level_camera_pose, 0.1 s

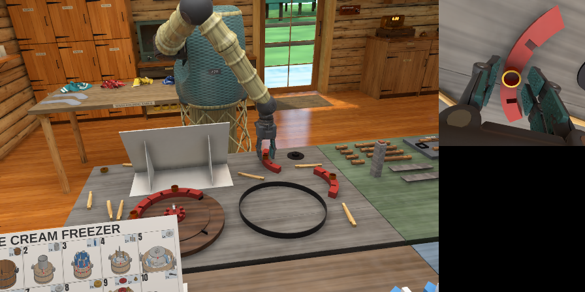R 179 646 1261, 0 100 0, 99 0 13, 44. Base. Camera 696, -2 43 90, 100 5 0
R545661565500600500599500513044 B500500500

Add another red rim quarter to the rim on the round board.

R545663565500600500599500513044
